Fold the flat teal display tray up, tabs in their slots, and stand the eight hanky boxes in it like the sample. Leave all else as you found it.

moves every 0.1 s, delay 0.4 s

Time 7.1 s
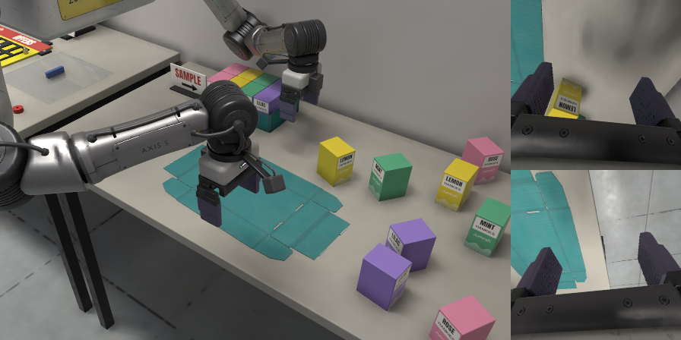C538 R492642399500600500440500420094e414603376 L531655498500600500560500580094e498637567

hold
R500498500 L500498500
R500494500e500494500 L500494500e500494500
R500488500e500488500 L500489500e500488500
R500483500e500483500 L500484500e500482500
R500479500e500480500 L500479500e500480500
R500475500e501477499 L500474500e501478499
R500475500e501477499 L500475499e501479499
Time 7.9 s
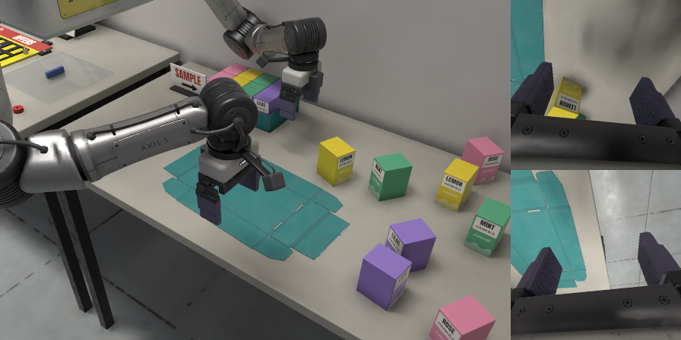C538 R492640400500600500440500420094e414603376 L530653498500600500560500580094e498636567

R500478500e500479500 L500478500e501479499
R500480500e500480500 L500480500e500479500
R500480500e500480500 L500480500e500479500
R500479500e500480500 L500479500e500479500
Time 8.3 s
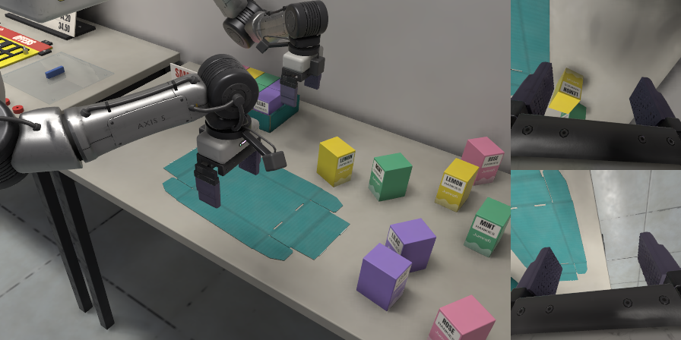C538 R492630400500600500440500420094e414594375 L531643498500600500560500580094e498628567

R500479500e500479500 L500478500e500479500
R500481500e500479500 L500480500e500479500
R500480500e500479500 L500480500e500480500
R500479500e500480500 L500480500e500480500
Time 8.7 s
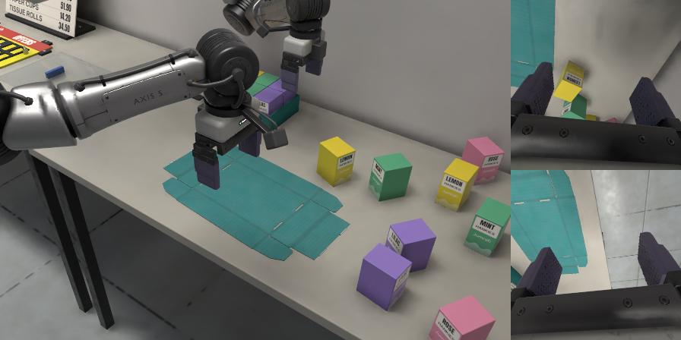C538 R492621400500600500440500420094e414585375 L530634498500600500560500580094e499619567

R500480500e500480500 L500481500e500480500
R500482500e500481500 L500481500e499480500
R500481500e500480500 L500480501e500480500
R500479500e500480500 L500479500e500480500
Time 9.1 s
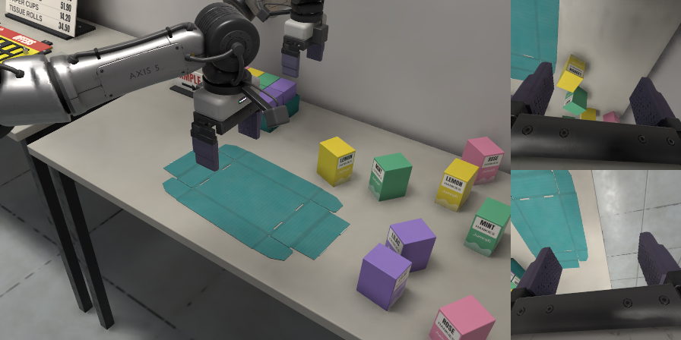C538 R492612400500600500440500420094e414576375 L530625498500600500560500580094e499610567

R500479500e500480500 L500479500e500479500
R500480500e500480500 L500480500e500479500
R500482500e500480500 L500482500e499480500
R500485500e500481501 L500486500e498480501
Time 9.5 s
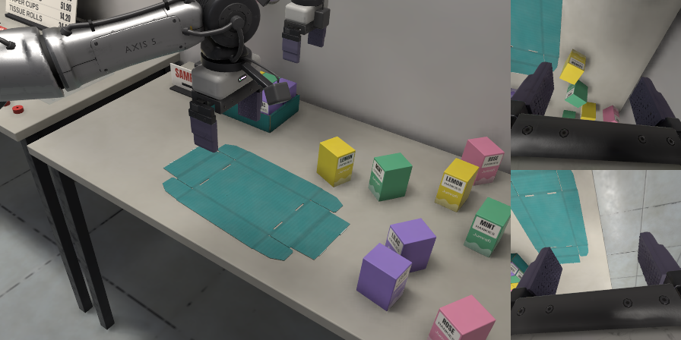C538 R492604400500600500440500420094e414567375 L530616498500600500560500580094e499601567

R500490500e499487501 L500490500e498485501
R500496500
hold
hold
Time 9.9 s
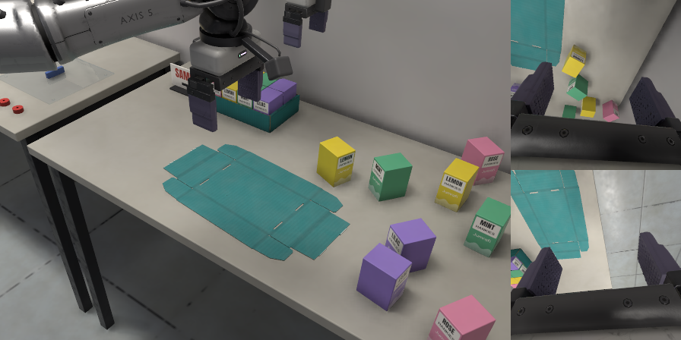C538 R492595400500600500440500420094e414558375 L531608498500600500560500580094e499592567

hold
hold
hold
L497504500
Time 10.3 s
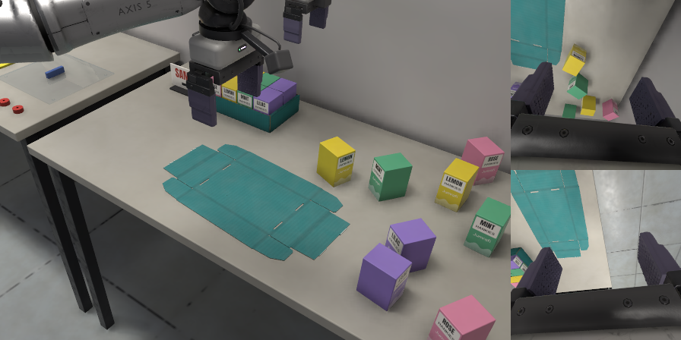C538 R492594399500600500440500420094e414555376 L530606498500600500560500580094e498589568

L489514500501500500500
L478528501502499499500
L466540503503499499500
L453549505503501499500e468509518
L442554507502502499500e462508522
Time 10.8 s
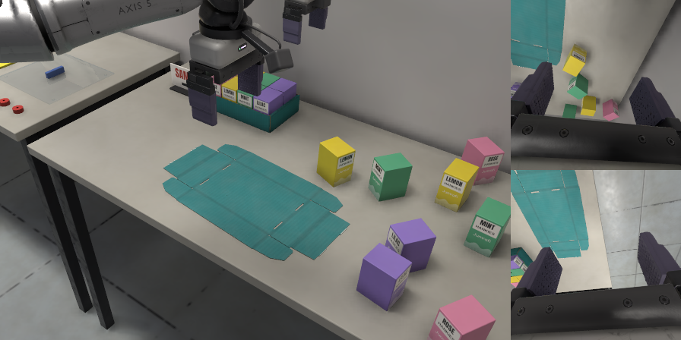C538 R492594399500600500440500420094e414555376 L530607498500600500560500580094e498589568

L432553510501502499500e457506523
L425548512500503500500e455504524
L424540513499504500500e455501523
L427531513498504501500e459498521
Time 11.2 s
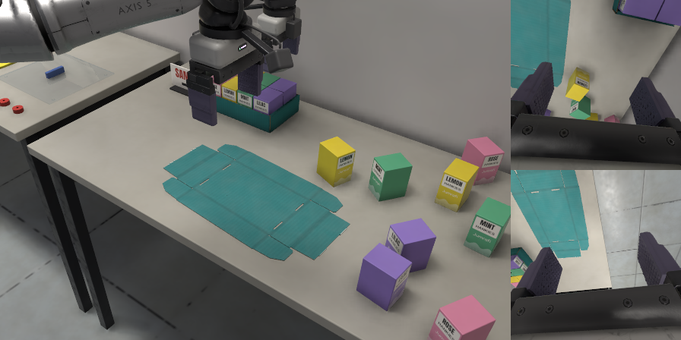C538 R492594399500600500440500420094e414555376 L513626500502600504560496580094e487592573

L435522511497503502500e465496519
L449514509497502502500e473495515
L466507506498502501500
L484503502499501501500
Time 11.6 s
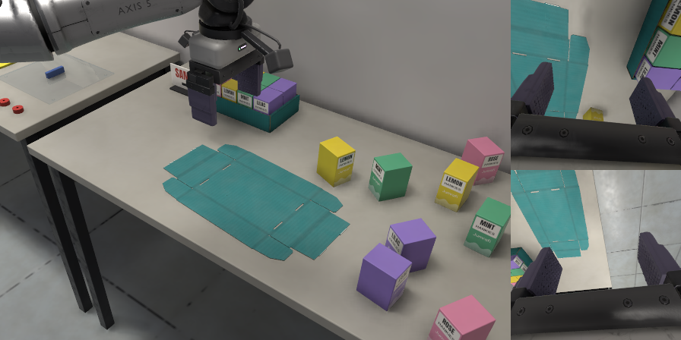C538 R492594399500600500440500420094e414555376 L481646505502600504563495577094e468594583

L496501500
hold
hold
R481511507500500500460 L500499500500500500460
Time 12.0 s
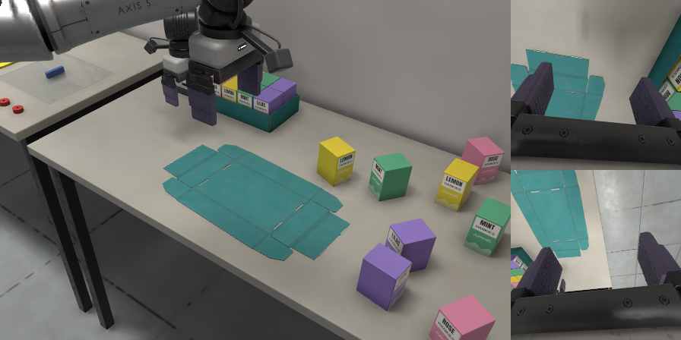C538 R492594400500600500440500420094e414555376 L462651509501600500566499575094e456592589

R462523513500501500460 L500499500500500500460
R453529516500501500460 L498500501500500500460
R455528515500501500460
R456528515500501500460 L501500500500500500460
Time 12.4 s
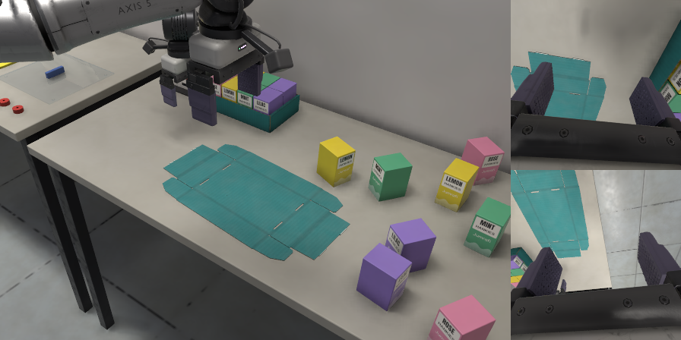C538 R491594400500600500440500420094e414555376 L462651509500600500566500575094e456592590

R454528515500501500460 L501500499500500500460
R454528516500501500460 L500500500500500500460
R455528515500501501460e464505501 L500500500500500500460
R455528515501501501460e465503502 L500500500500500500460
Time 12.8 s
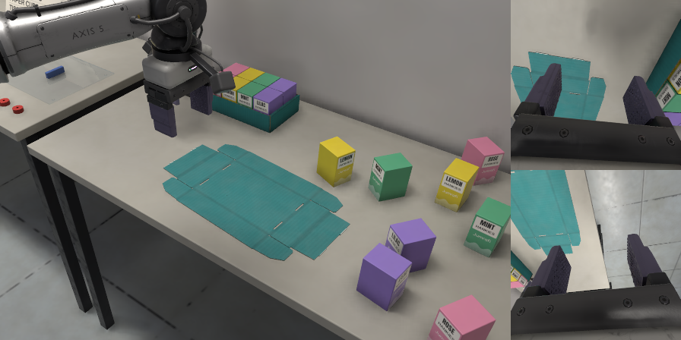C538 R472606407500600500439500421065e399561375 L462651509500600500566500575072e456592590

R455527515501501500466e465503503 L500500500500500500460
R455528515500501500500e465503505
R455528516500502500500e467502506
R455528516
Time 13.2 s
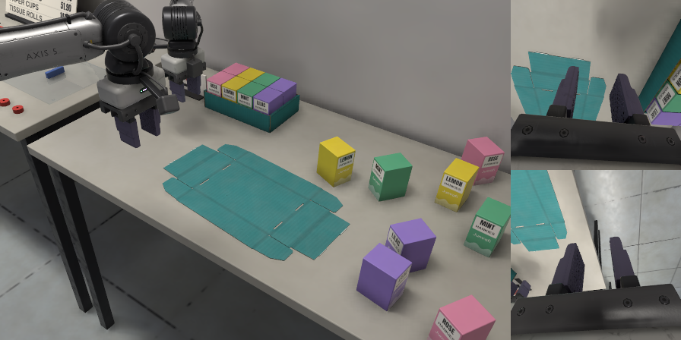C538 R452618414500600500438500422029e382565376 L462651509500600500566500575036e456592590

R455528515500501500500
R455528515
R455527515500501500500
R455527515
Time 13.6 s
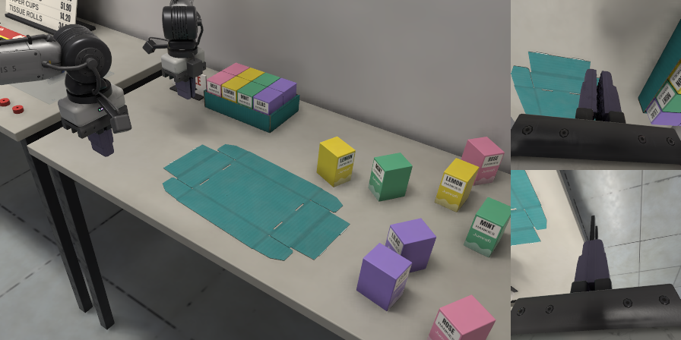C538 R433630421500600500436500423000e367566378 L462651509500600500566500575000e456592590

R455528515500501500500
R455528515500501500500
R458525514500501500500e482499509
R474516509
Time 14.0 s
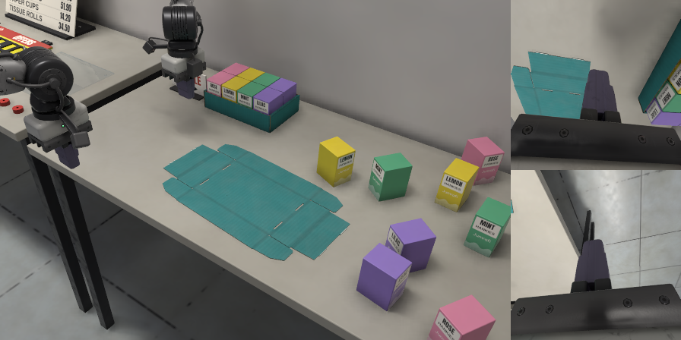C538 R413643428500600500435500424000e354566382 L462651509500600500566500575000e456593590

R492505503
hold
hold
R500500500
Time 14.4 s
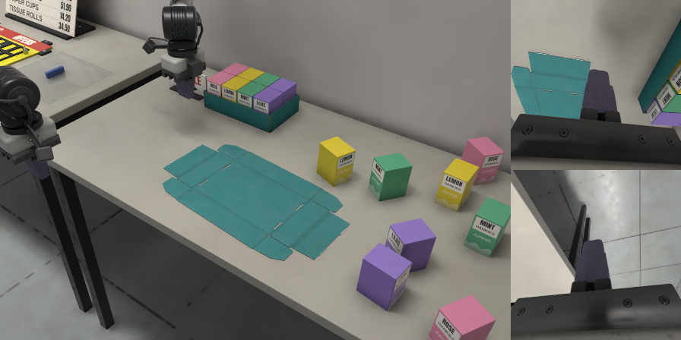C538 R395654434500600500434500425000e344566386 L461651509500600500566500575000e456593590

hold
B500500502
B502500506
B504500513
B507500520
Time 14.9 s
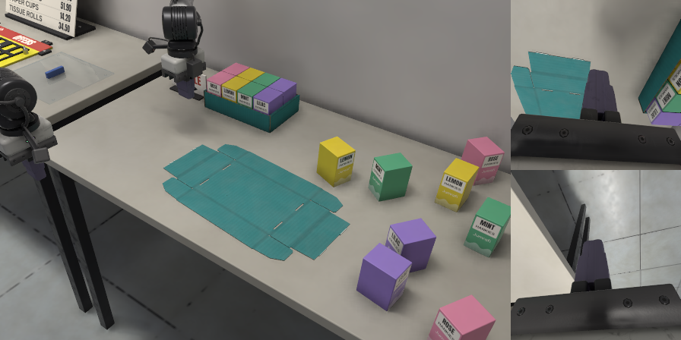C538 R395654434500600500434500425000e343566387 L461651509500600500566500575000e456593590

B509500527
B511500533
B513499540
B516498546
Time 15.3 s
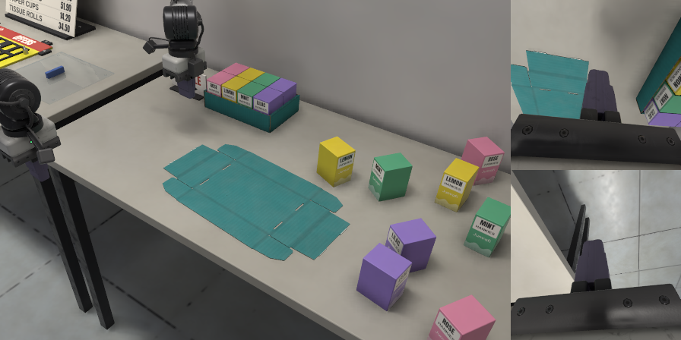C538 R397654433500600500436500423000e346566385 L462651510500600500564500577000e455593590

B519498551
B521497556
B523495562
B525494567
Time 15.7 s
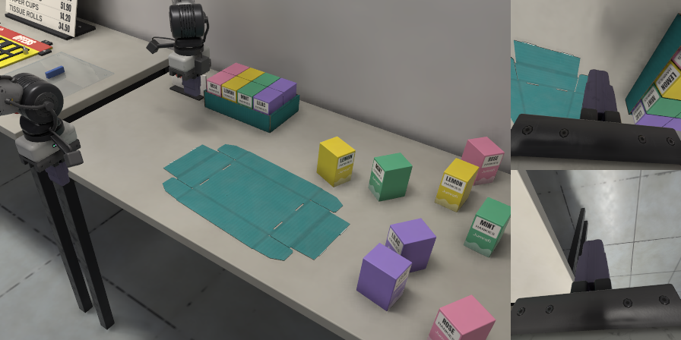C538 R409654429500600500445500417000e361566377 L465651513500600500555500583000e450593591

B527492570
B529490574
L500500499 B530488577
B531485580
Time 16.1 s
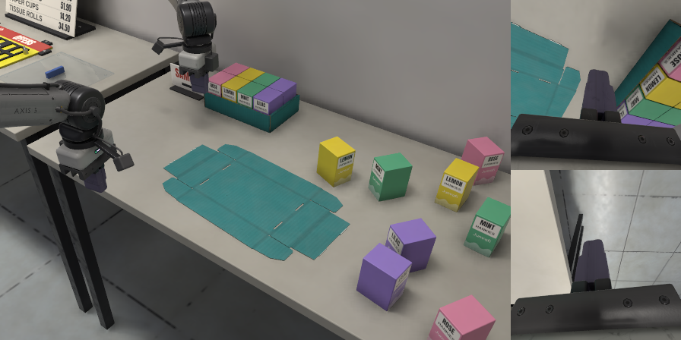C538 R426654425500600500458500409000e390566364 L470651515500600500542500591000e441593591

B531483582
B531480583
B530478584
B529476585
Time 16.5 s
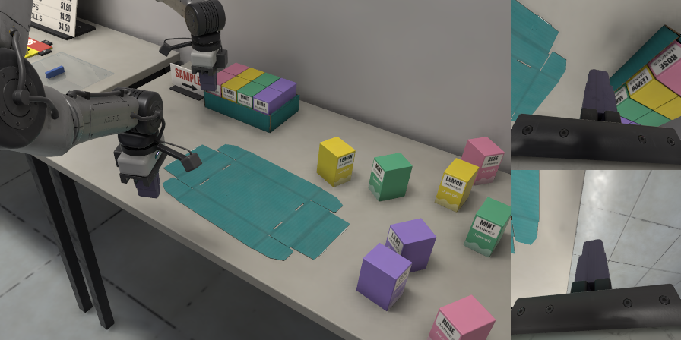C538 R456654419500600500482500402000e431566353 L475651518500600500518500598000e430593585

B527474585
B525473583
B522473582
B520472581
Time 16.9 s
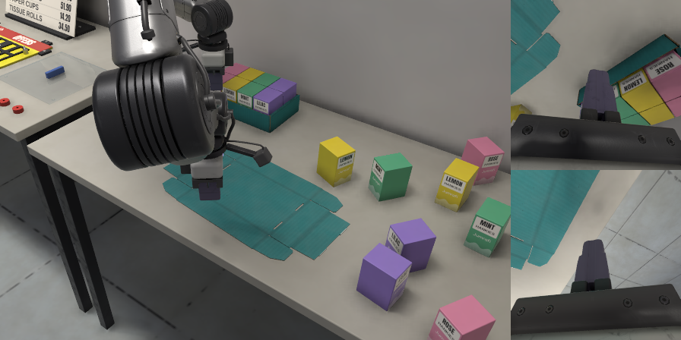C538 R485654418500600500507500400000e477566348 L479651518500600500493500600000e419593573

B517472579
B515473575
B512474571
B509475567
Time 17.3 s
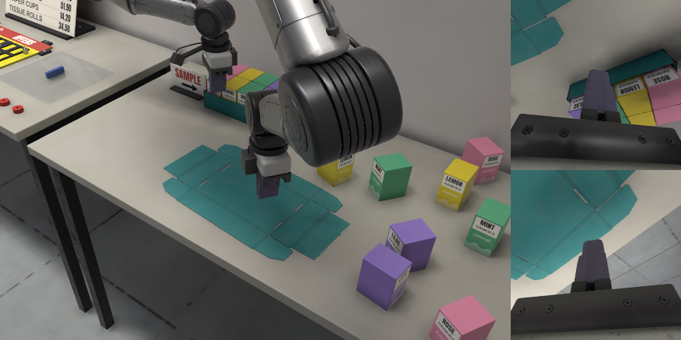C538 R512654420500600500532500405000e521566351 L481651516500600500468500595000e409593554

B508477563
B507479558
B504481553
B503483548
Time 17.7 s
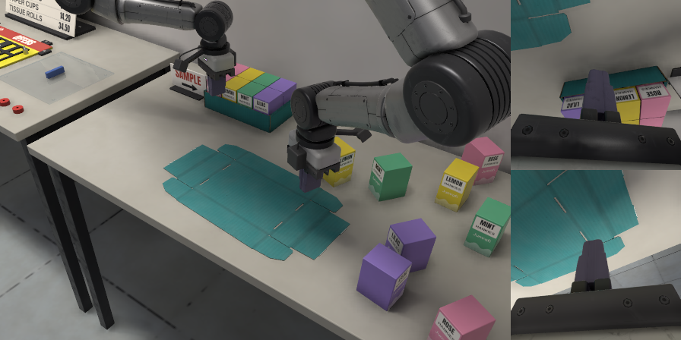C538 R531654426500600500552500415000e558566361 L480651512500600500448500585000e402593533

B502486542
B501489535
B501491529
B501493522
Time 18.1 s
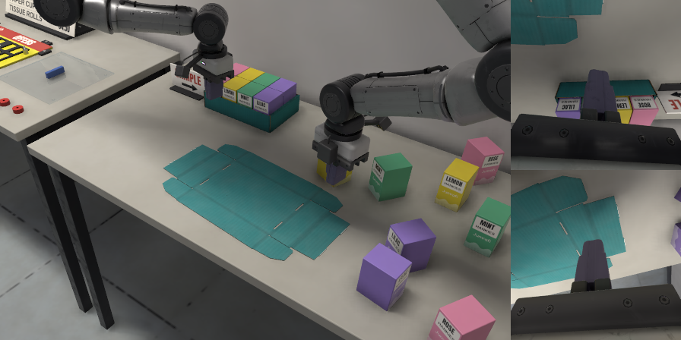C538 R543654431500600500565500424000e582566373 L479651508500600500435500576000e398593514

B500495515
B500497508
hold
hold
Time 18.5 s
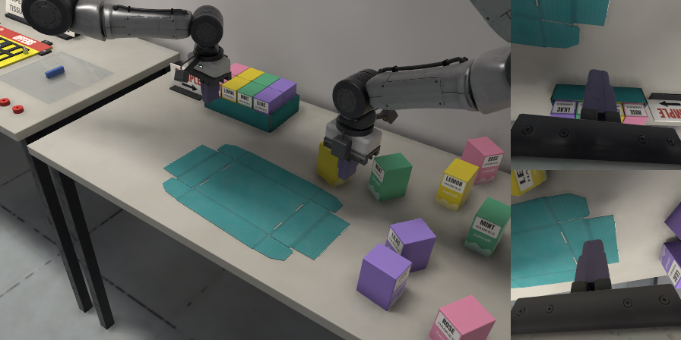C538 R549654435500600500573500431000e595566382 L477651505500600500427500569000e396593502

hold
hold
hold
R501523501 L490510485
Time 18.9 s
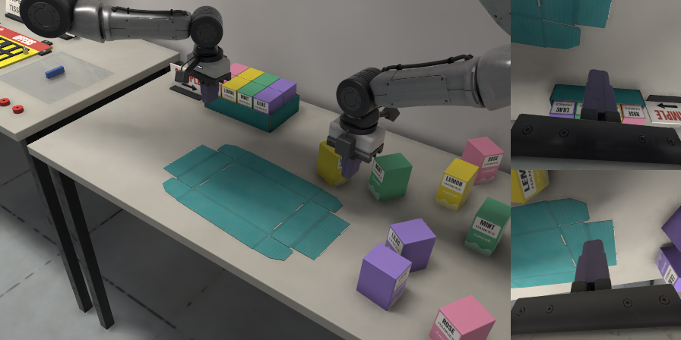C538 R551654436500600500575500434000e598566384 L477651504500600500425500567000e396593498

R501546502 L480521471
R499555502 L473526463
R501550503500499500500 L475525465
R503531502 L477524465
